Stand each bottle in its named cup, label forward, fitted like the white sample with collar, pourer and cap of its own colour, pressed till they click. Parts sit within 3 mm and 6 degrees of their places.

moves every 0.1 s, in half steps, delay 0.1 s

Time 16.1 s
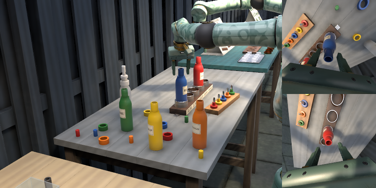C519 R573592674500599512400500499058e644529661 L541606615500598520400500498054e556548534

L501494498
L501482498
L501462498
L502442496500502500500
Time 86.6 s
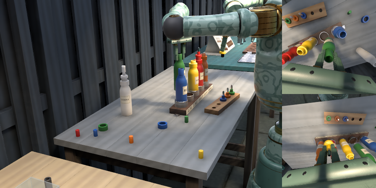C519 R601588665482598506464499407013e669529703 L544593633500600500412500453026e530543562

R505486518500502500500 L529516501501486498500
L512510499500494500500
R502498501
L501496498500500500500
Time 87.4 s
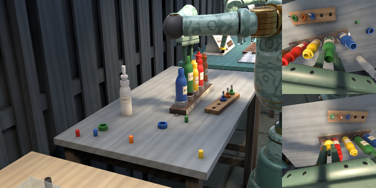C519 R602585670482598507462500407013e673527705 L552596634500600500419500442026e531543564

L501516498
L501520498
L501526498
L500528500
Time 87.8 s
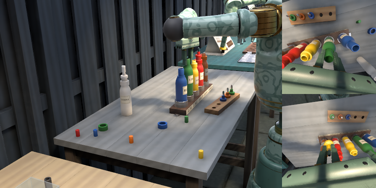C519 R602585670482598507462500407013e673527705 L552600633500600500419500442026e531545564

L500526500
L501520498
L501514498
L501510498
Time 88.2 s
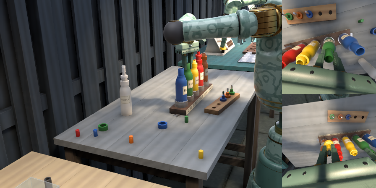C519 R602585670482598507462500407013e673527705 L552606633500600500419500442026e531549564

L503504499500498500500
hold
hold
L500500500500500500532
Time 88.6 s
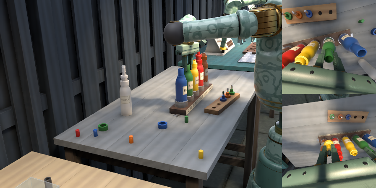C519 R603585670482598507462500407013e673527705 L552607633500600500419500441026e531549564

hold
hold
hold
L501500498
L501494498
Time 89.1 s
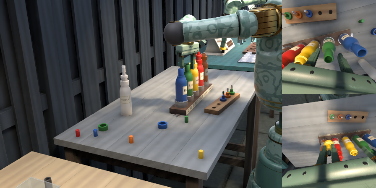C519 R603585670482598507462500407013e673527705 L552607633500600500419500441058e531550564

R496498498 L501482498
R491498496 L501462498
R486498493500502500500 L501442498
R479498492 L493440488500498500500
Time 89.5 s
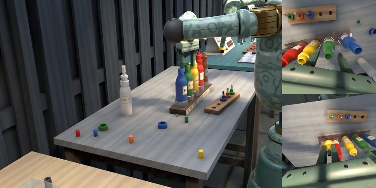C519 R601585669482598507462500407013e672527704 L552601633500600500419500441058e531547564

R474498490500504500500 L484452470500494500500
R465498485 L469470445500490500500
R458496482502504501500 L456486421498486499500
R453496482502504501500 L450496407498482499500
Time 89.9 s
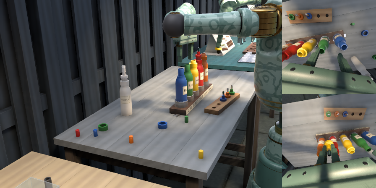C519 R595585667483598507460500408013e666526702 L547593625499600501422500437058e530541557

R450496480502504501500 L447500403500482500500
R448496479499504502500 L444504404500482500500
R445496480499506502500 L446512405498482499500
R445496480 L453534415498484499500
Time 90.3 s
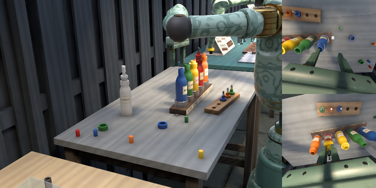C519 R584584663483598508457500410013e656526696 L536593605500600501431501427058e531541535

R446498478502504501500 L461562430498486499500
R446498478502506501500 L467582439499488502500
R445498480499506502500 L467588444499488502500
R451498483499504502500 L467590444500488500500
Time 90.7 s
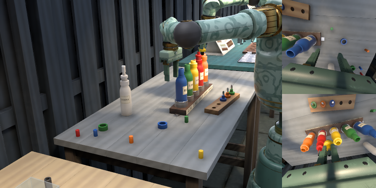C519 R572584658484598509453500412013e646526688 L528607590500600500439500421058e536544520

R456500485501504503500e466512465 L467592444500488500500e512508479
R464502487 L469592445499490502500e514510476
R472504489500502500500 L469590445501490503500
R481504493500502500500 L472588448502490501500
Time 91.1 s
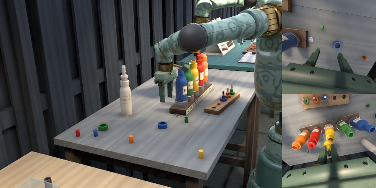C519 R564584655483598509451500413013e639528681 L521626579500600500445500416058e539547514

R489504495 L475584456502490501500
R495502497 L484568470
L492546485
L498524495
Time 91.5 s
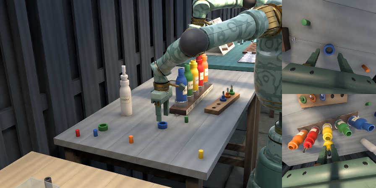C519 R561585654483598510451500413013e636529678 L517642570500600500450500413058e540550512

L501510498500498500500
hold
hold
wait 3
L501498503
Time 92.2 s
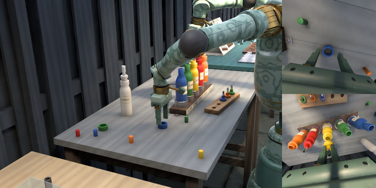C519 R561585654483598510451500413013e636529678 L516645570500600500451500413058e540551513

hold
hold
R500502500 L503500499500500500510
R502510501 L503506499
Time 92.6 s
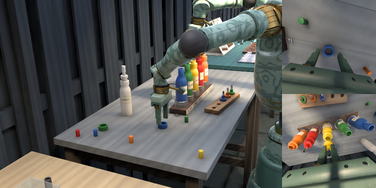C519 R561585654483598509451500413013e636529678 L516644570500600500451500413058e540551513

R504518500 L502516501
R504520502 L502522501
R502522501 L502524501
R501522498 L501520498
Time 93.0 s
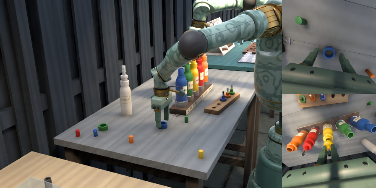C519 R561590655483598510451500413013e636531679 L517649570500600500451500413068e539553515

R501522498 L500514500
R503520499
R503520499
R500522500
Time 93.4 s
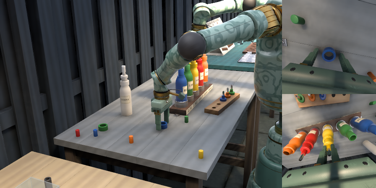C519 R562594655483598510451500413013e636534679 L517651570500600500451500413068e539554516

R500522500
R500524500
R500520500
R502512501
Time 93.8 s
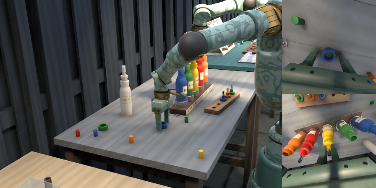C519 R562594655483598510450500413013e636534679 L517650570500600500451500413068e539554516

R502504501
R500502500
hold
hold
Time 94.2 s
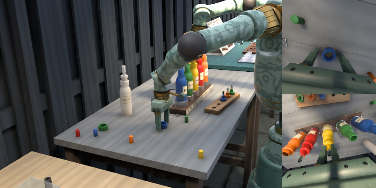C519 R561594655483598510451500413013e636534679 L517651570500600500451500413068e539554516

R503502499
hold
hold
R501502498498500499525 L503500499500500500460
L503500499500500500460
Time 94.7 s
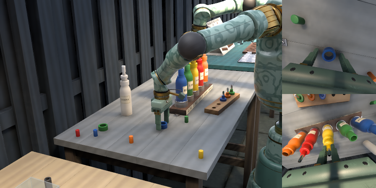C519 R562594655483598510451500413013e636534679 L517651570500600500451500413068e539554516

R502502501 L500500500500500500460
L500500500500500500490
R502496501 L500498500500500500490
R500488500 L500490500500500500490
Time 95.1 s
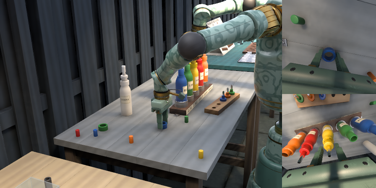C519 R562595655483598509451500413038e636534679 L517651570500600500451500413041e539554516

R500478500 L500478500
R501460498 L504460502
R504444500 L507442508500502500500
R514440498 L515426523500504500500
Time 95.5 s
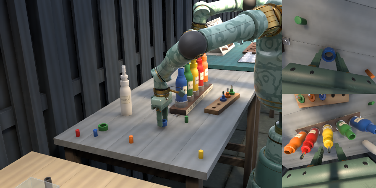C519 R562590655483598509451500413038e637531679 L517646570500600500451500413041e540552514

R529450492 L524420538500508500500
R551482487e527490527 L528414547500508500500
R567516481 L531414551500508500500
R570550481 L533414552498510499500
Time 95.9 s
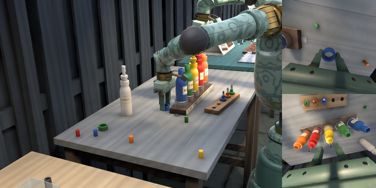C519 R567581653483598509451500413038e640525682 L521630577500600501447501415041e540548512

R567574481 L533414552498510499500
R562584481 L532414553500508500500
R562586483 L532414553500508500500
R562584481e515554519 L533414552498510499500
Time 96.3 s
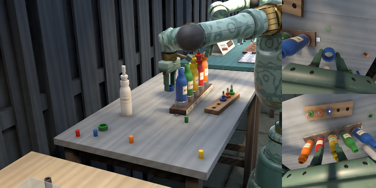C519 R582597649483598509451500413038e647534691 L528610590499600501441500419041e537546519

R562584481e516556517 L534416554498510499500e477478551
R562584483e517554515 L538430563499510497500
R560584482e515552510 L542448569501512498500
R554578484e513550506 L543474572500512500500
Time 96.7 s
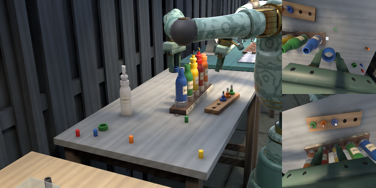C519 R594613646483598510451500413038e649543693 L534595600500600500436500423041e533542527

R545570486 L541496567500512500500
R529552490 L528510547500508500500
R515532496 L516514526
R506514496 L507510508503502499500
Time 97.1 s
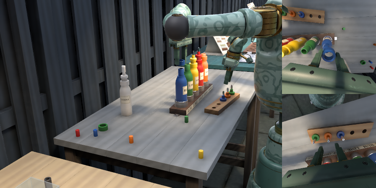C519 R603628643483598510451500413038e652552694 L541593613500600500430499428041e530541542

R503504499 L504504502
hold
hold
R498516499 L500506500
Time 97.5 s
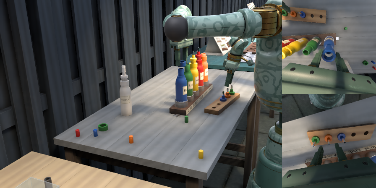C519 R604630643483598510451500413038e652554694 L542594615500600501430501429041e530542543

R498532499 L499514502
R498546499 L499518502
R498548499 L502520501
R501540498 L502522501
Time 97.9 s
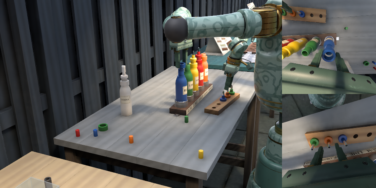C519 R603635643483598510451500413038e652557693 L542597615500600501430501429041e530543543

R501528498 L501528498
R500514500 L501540498
L500538500
L503528499
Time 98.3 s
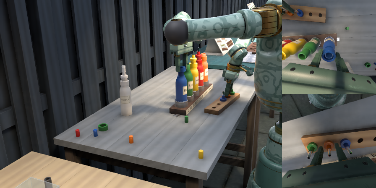C519 R603642643483598510451500413038e651561692 L542602615500600501430500429041e530546543

L500518500
L500508500
hold
hold
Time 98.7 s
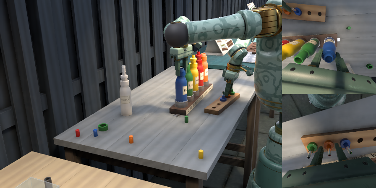C519 R603642643483598510451500413038e651561692 L542606615500600501430500429040e530548543

L500500500500500500500
R500500500
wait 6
R500500500500500500462 L500500500500500500516
hold
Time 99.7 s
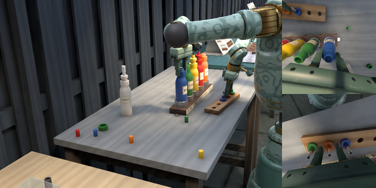C519 R603642643483598510451500413036e651561692 L542606615500600501430500429040e530548543

hold
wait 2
R500496500 L503494499
R500492500 L503486499498500499500
R500482500 L501468498
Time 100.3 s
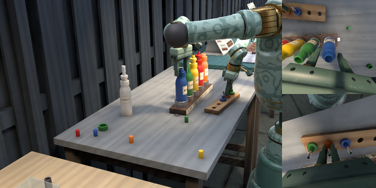C519 R603642643483598510451500413014e651561692 L542606615500600501430500429056e530548543

R502472501 L501446498
R503462499 L501440485500498500500
R503452499 L503450466500496500500
R497442505500502500500 L505472440500492500500
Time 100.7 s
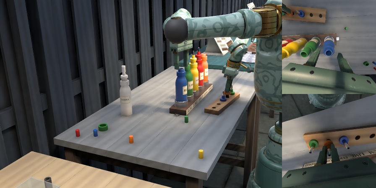C519 R603637643483598510451500413014e651558693 L542597614500600501430500429056e530543542

R491436518500504500500 L507498417500488500500
R487438531501504498500 L507520403498486499500
R483442540501506498500 L507536399498486499500
R480444546500508500500 L507544399498486499500
